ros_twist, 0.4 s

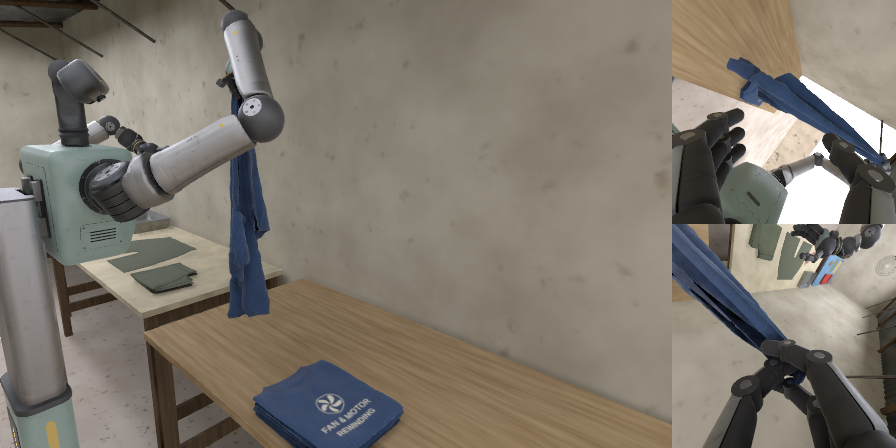R 507 -55 892, 40 80 -45, -46 59 66, 0, tips 0 8 140, 23 -14 139, 0 19 152, -23 -14 139. L 435 329 618, 24 -86 -46, 52 -28 81, 90, tips 0 54 145, 23 -53 147, 0 -53 147, -23 -53 146. Base. Camera -274 -1211 804, 71 67 -24, 69 -73 1

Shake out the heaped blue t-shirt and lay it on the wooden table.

right_twist: {linear: {x: 0.005, y: 0.010, z: 0.033}, angular: {x: -0.24, y: -0.35, z: 0.18}}
right_gripper: {position: 0.000}
right_thumb: {thumb_x: 0.000, thumb_y: 0.000, thumb_z: 0.000}
right_index: {index_x: 0.000, index_y: 0.000, index_z: 0.000}
right_middle: {middle_x: 0.000, middle_y: 0.000, middle_z: 0.000}
right_ring: {ring_x: 0.000, ring_y: 0.000, ring_z: 0.000}
left_twist: {linear: {x: -0.010, y: 0.024, z: -0.058}, angular: {x: -0.23, y: 0.55, z: 0.30}}
left_gripper: {position: 0.090}
left_thumb: {thumb_x: 0.000, thumb_y: 0.000, thumb_z: 0.000}
left_index: {index_x: 0.000, index_y: 0.000, index_z: 0.000}
left_middle: {middle_x: 0.000, middle_y: 0.000, middle_z: 0.000}
left_ring: {ring_x: 0.000, ring_y: 0.000, ring_z: 0.000}
cmd_vel: {linear: {x: 0.000, y: 0.000}, angular: {z: 0.000}}
